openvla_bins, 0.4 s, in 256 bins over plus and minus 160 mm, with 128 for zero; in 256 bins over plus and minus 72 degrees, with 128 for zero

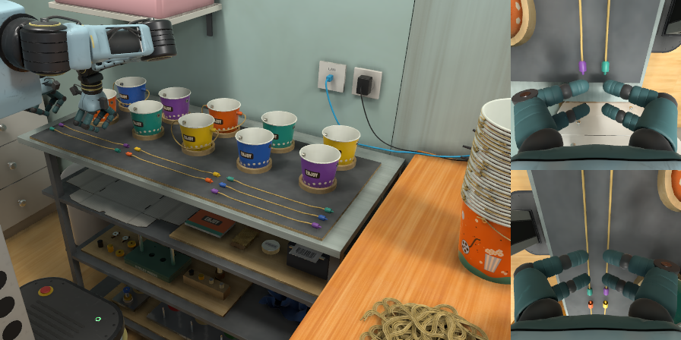R -490 -120 1529, -8 84 53, 52 -42 75, 15, tips 19 -16 109, 19 16 109, -19 16 109, -19 -15 109. L -678 -176 1626, 7 89 45, -51 43 -75, 15, tips 19 16 109, 19 -16 109, -19 -16 109, -19 16 109. Base. Camera 707, 1 -87 -50

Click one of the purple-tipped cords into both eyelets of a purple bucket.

131 129 126 128 128 128 35 128 128 128 128 128 128 128 128 128 128 128 128 131 128 126 128 128 128 34 128 128 128 128 128 128 128 128 128 128 128 128 127 80 128
